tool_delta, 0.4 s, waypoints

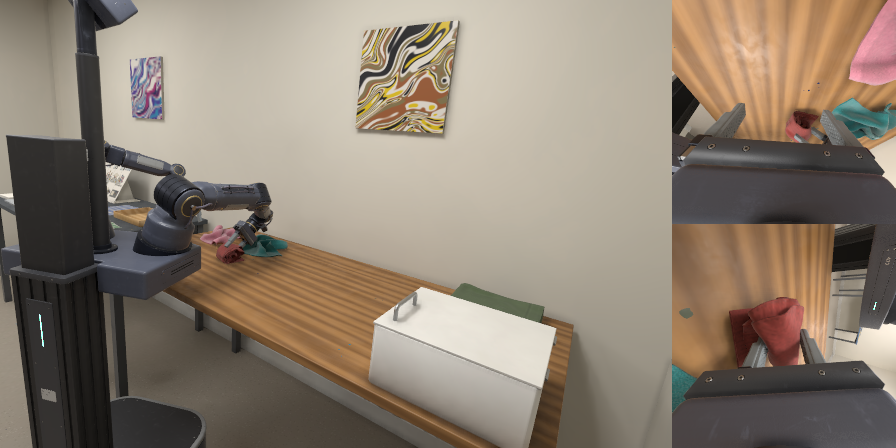R -415 500 1516, -49 62 -62, -39 -79 -48, 44. L -630 409 1589, 33 91 -27, 62 0 78, 110. Base. Camera 550, 2 23 97, 100 -8 0

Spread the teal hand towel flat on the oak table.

R501497468513499500505 L500500500 B500500500
